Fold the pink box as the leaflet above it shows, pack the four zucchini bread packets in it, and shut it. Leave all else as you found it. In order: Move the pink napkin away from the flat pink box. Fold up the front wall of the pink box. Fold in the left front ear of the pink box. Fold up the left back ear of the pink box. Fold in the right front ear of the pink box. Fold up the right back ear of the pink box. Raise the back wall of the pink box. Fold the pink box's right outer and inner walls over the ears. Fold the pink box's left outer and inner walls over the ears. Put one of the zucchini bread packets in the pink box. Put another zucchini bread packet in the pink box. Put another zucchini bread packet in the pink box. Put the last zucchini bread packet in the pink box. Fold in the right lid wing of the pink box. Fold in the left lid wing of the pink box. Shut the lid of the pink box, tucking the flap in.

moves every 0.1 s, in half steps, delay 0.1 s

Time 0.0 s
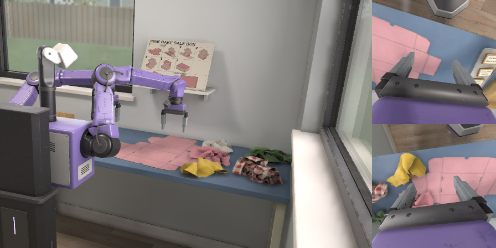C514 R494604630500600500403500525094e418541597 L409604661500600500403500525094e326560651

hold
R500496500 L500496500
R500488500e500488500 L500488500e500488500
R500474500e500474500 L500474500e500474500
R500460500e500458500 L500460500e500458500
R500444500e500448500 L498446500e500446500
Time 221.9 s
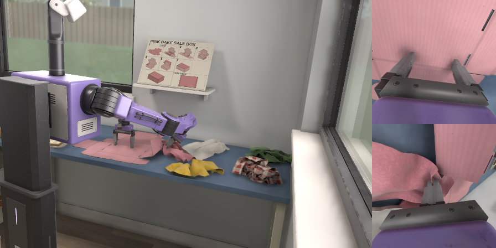C514 R486646692451582530418445516002e487587597 L424653699500600500405500531094e343582688

R466500514486504482500
R462500511486502482500
R461502509486504482500
R465498508484502482500
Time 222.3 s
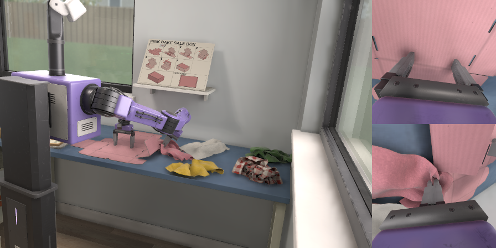C514 R481645694460588525413455521002e487586599 L424653699500600500405500531093e343582688

R466496504484502482500
R465496502486502482500
R507502504501500502500 L501504504500500500500
hold
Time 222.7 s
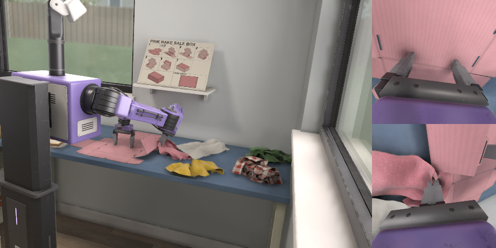C514 R477644694468593519410464524002e487583601 L424653699500600500405500531094e342582688

hold
R512504503503500505500
hold
hold
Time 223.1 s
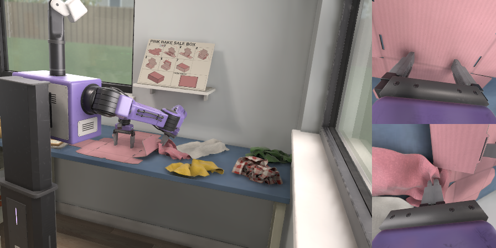C514 R480645694463590522412459523002e487584600 L424653700500600500405500531094e342581688

hold
hold
R500500500500500500511
L500508500
R500500500500500500523 L500512500
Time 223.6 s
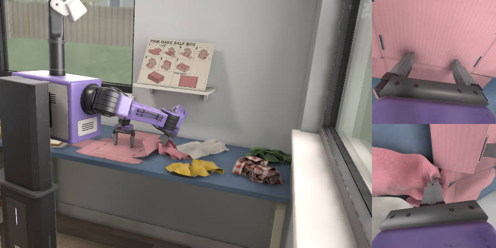C514 R479645694464591522412459523013e487584600 L424653700500600500405500531094e342581688

L500518500
R502502500500500500504 L500524500
L500528500
R503502503
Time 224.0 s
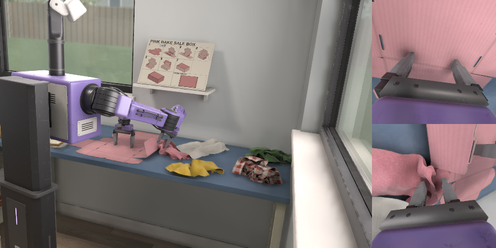C514 R479644694464591522412459522040e487584600 L424653700500600500405500531094e343581688

R506492501 L500530500
R513480499
R520458493
R528442488498500500495e519476482
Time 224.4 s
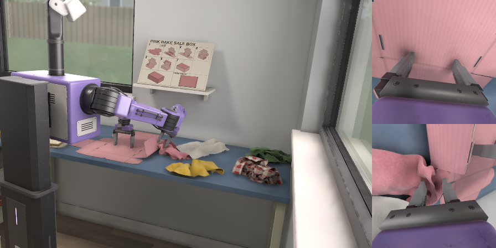C514 R480642693464591522411459522040e488583599 L424653700500600500405500531094e343581688

R521434489497502495500e519476482
R508440492494502490489
R478456497490504481500
R454472503486506474489
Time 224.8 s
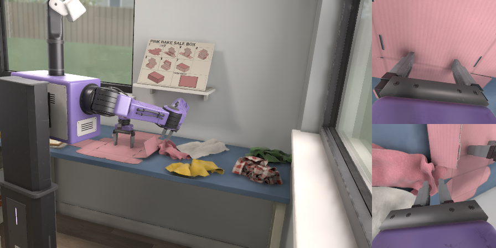C514 R482633691467592521411462524024e491579597 L424653700500600500405500531094e343581688

R433486506483508467500
R423492510482508463487
R421496510482508463500e477476546
R422498506482508463500
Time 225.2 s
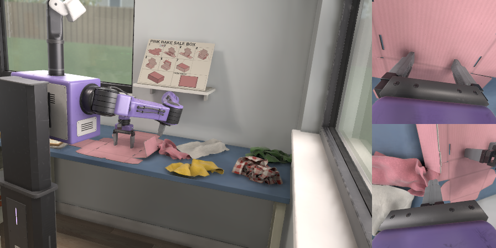C514 R472629691483597515407480529000e489574601 L424653700500600500405500531094e343581688

R436508493487506470500
R450518478489504477500
R468530463493504486500
R481534458494502490500
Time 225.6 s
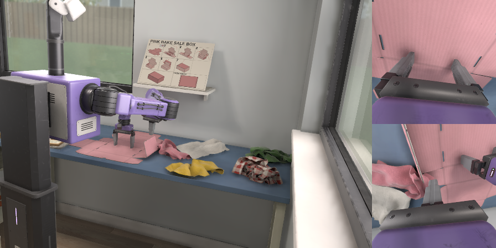C514 R462630689500600508406497533000e487572605 L424653700500600500405500531094e343581688

R503530462e517508473
R520524470e518510469
R534518477e518508469
R543514484498500500521e515508473
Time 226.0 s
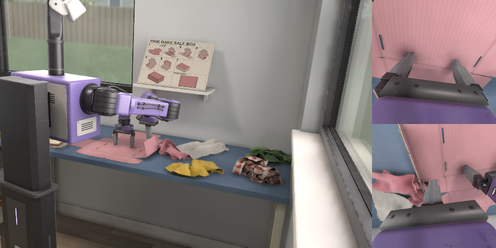C514 R462634683503600507406500534000e490573601 L424653700500600500405500531094e343581688

R542516488
R537522492500500500540
R526530496500500500540
R516538500500500500540
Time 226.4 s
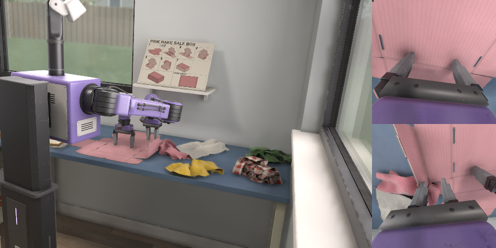C514 R467636681503600507406501534055e491574598 L424653700500600500405500531094e343581688

R512544501500500500525
R512548501500500502514
R515548499
R516546500
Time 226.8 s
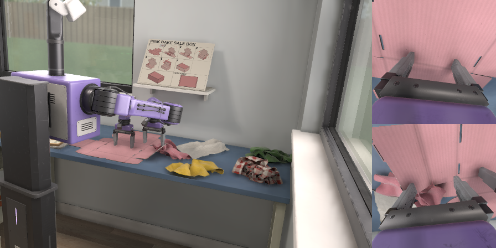C514 R469641680503600507406501534094e491577597 L424653700500600500405500531094e343581688

R515542499e497522495
R512540501
R512536501
R512534501
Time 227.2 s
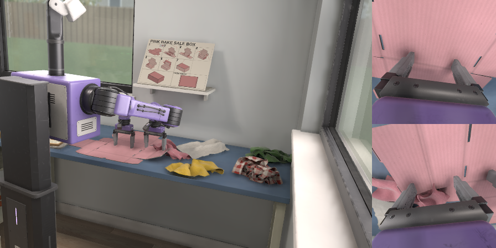C514 R471647680503600507406500534094e491579596 L424653700500600500405500531094e343581688

R510532500
R508528502
R508524502
R505520503
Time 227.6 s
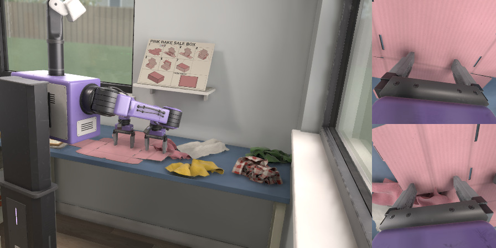C514 R472651679503600507406500534094e490581596 L424653700500600500405500531094e343581688

hold
hold
hold
hold
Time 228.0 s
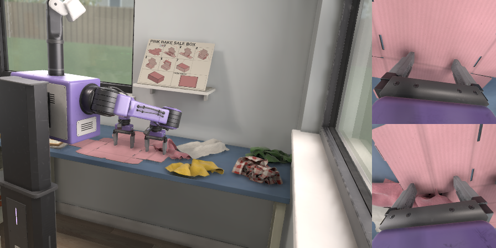C514 R472652679503600507406501534094e490581596 L424653700500600501405500531094e343581688

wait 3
R508510508
R512508511499500504491
R516508518501500504500
R517506525502498507495
R520504528504498507500
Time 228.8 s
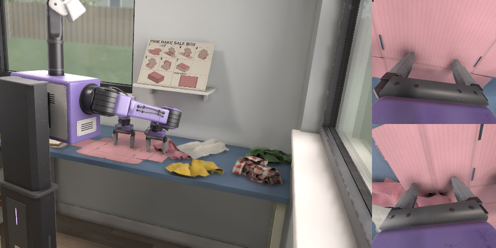C514 R473652680503600506406500534080e490581597 L424653700500600501405500530094e343581688

R520502529504498509493
R521504526
R518504521502500507494
R517504514502500507500
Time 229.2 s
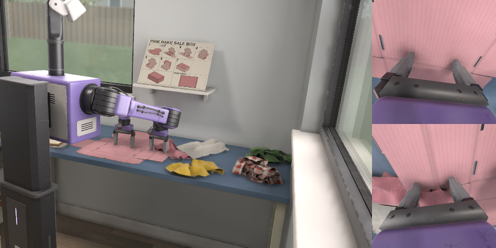C514 R476651683499600508406497534066e489581598 L424653700500600500405500530094e343581688

R515504508502500507493
R516504504503498505500e503512486
R514506501503498505493e505508489
R514506501e503510486
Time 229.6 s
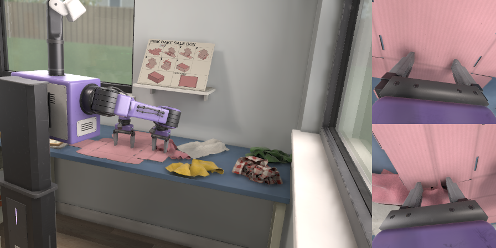C514 R477651684496600509406494534052e489581597 L424653700500600500405500530093e343581688

R514506501501500504494e504502493
R516506500501500504500e504502491
R516506500501500504500
hold
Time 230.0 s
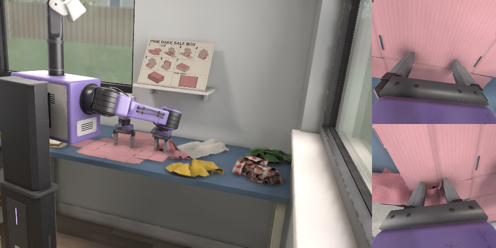C514 R478651683494599510406491533046e490582596 L424653700500600501405500530093e343581688

hold
hold
hold
hold
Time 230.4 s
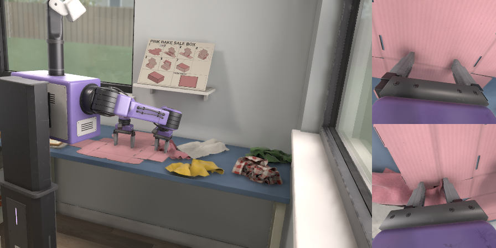C514 R478651683493599510406490533046e490582596 L424653700500600501405500530093e343581688

R512508503
R512508503500500500497
R514506503500500502497
R516506502
R518506502501500502500
R520506503501500502490
R520506503501500502490
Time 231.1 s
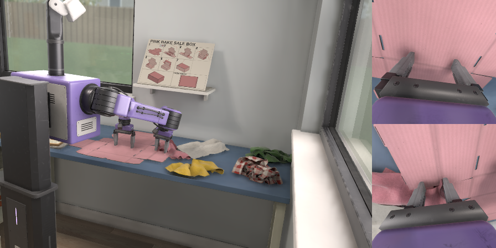C514 R479651683491599510406488532037e490582596 L425653699500600501405500530093e344581688

R520506503
R522506503
hold
R520506503500502498500
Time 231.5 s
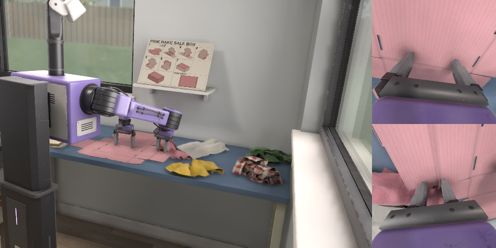C514 R479651683489599511406486531036e490582596 L425653699500600501405500530093e344581688

hold
hold
R503504505500500500500 L503504505500500500500
hold
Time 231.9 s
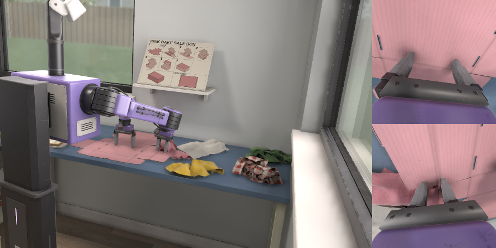C514 R479651683488599511406485531036e490582595 L425653699500600501405500530093e344581688

hold
hold
hold
hold
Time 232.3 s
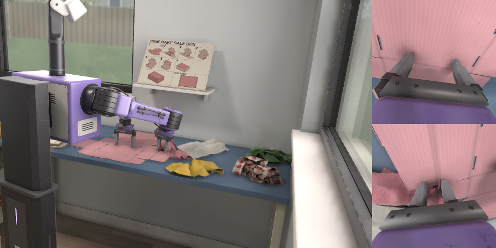C514 R480651684488599511406486531036e490582595 L425653700500600500405500530094e344581688

R508508500
R515510499
R516510500
R515510499500502498500
hold
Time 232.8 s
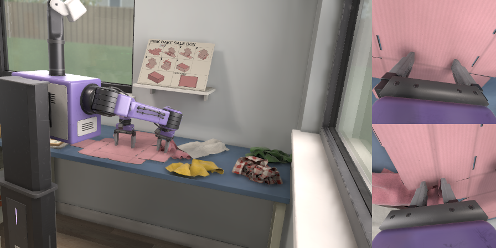C514 R480651684488599511406485530036e490582595 L425653700500600501405500530093e344581688

hold
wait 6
L500508500
L500512500
L500518500
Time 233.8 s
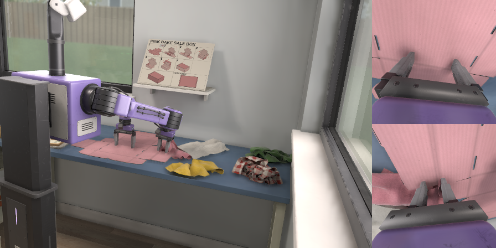C514 R481651684489599511406486531036e491582595 L425653700500600501405500530094e344581688

L500524500
R508508500500500502500 L500528500
L500532500
R512508501501500504500
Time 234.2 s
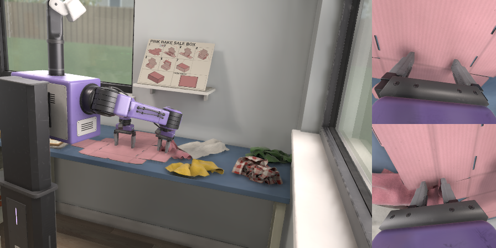C514 R481651684488599512406485530035e490582595 L425653700500600501405500530094e344581688

R516508500501500506500
R518508500500500508500
R521508499500502508500 L500532502
R523508499501500506500
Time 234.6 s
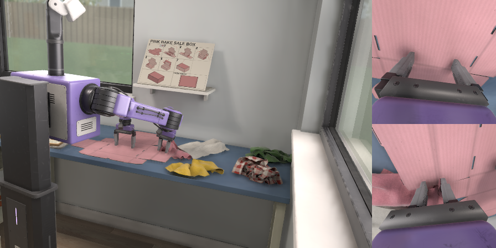C514 R481650684484598513406481530035e491582595 L426653700500600501404500530094e345581688

R525508500502500507503
R527508500502500507503
R529508501501500506500
R522508501501500506497
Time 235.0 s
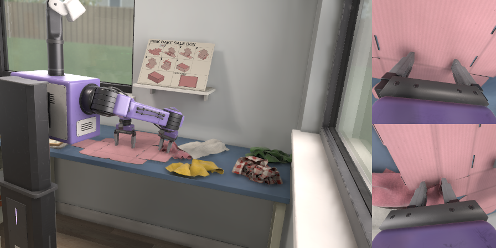C514 R483650683480597514407476529038e491582594 L426653699500600501404500530094e345581688

R525508500501500504500
hold
hold
hold
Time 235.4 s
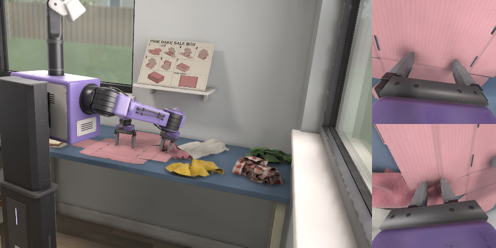C514 R485650683477596515408473529035e491582593 L426653699500600501404500529093e345581688

hold
R509510504499500498503
hold
hold
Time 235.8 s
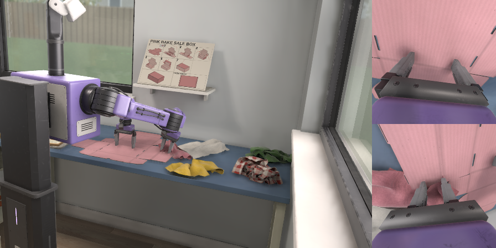C514 R485650683477596515408474529037e491582593 L426653699500600501404500529093e345581688

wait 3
R506508499500500502500 L499520504
R505506495501500504500 L501508502e498506500
R503504488502498507500 L506486501498502501500e500498500
R498502481502498509500 L510464500
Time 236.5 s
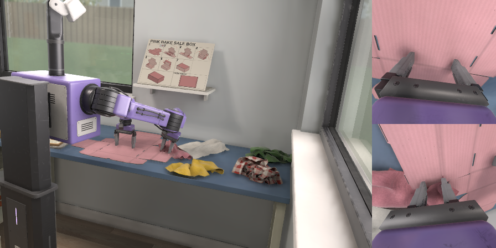C514 R485650683475596516409472529037e492582592 L426653699500600500404500530094e345581688

R496500474503498511500 L516444500500502500500
R493498471503498515494 L519428496
R493498471504498515500e508512469 L517430496500502500500
R493500478504498517490 L517438496500502500496
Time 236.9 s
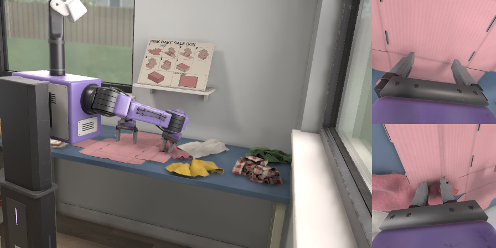C514 R484649679469594517410466527031e494583587 L428644699500600500405500531094e346576689

R496504485504500517500 L530456497499502494500e515488497
R497506489502500517490 L546474497499502487493
R500508492502500519500 L570488492497502479500
R499508494502498519494 L588498493496502472494
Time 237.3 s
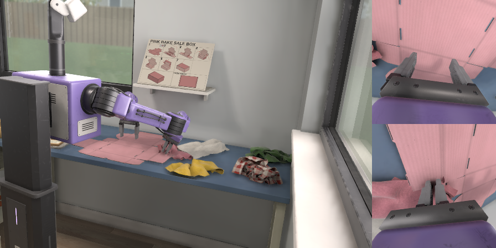C514 R484650677461590519414457526012e494585585 L434638699505600499405504531083e349575688

R501510494502498519494 L603500492497502468500e545518474
R501510494502498517495 L609502492498502467493e551520469
R501516494503500515500 L612500490498502467500e556522464
R501522494 L613500491498502467493
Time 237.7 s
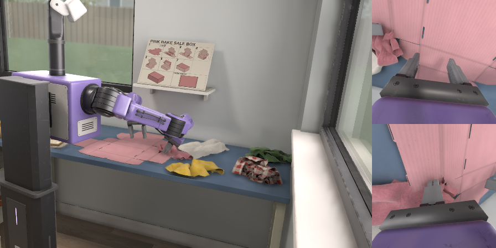C514 R484650676452586520418449525002e493586585 L449638697520598498407520532070e356577683

R501528496 L613500491498502465500
R501532496 L611500492498502467497
R501534496 L598500493499500469500
R501534496 L579502497498500475500
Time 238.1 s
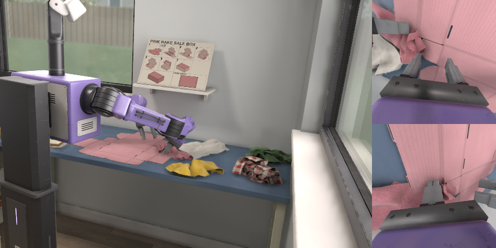C514 R484651676450584521420445524002e493587585 L465637696536593496412536533060e365579677

R501534496 L554502499
hold
hold
L507504504500500498500
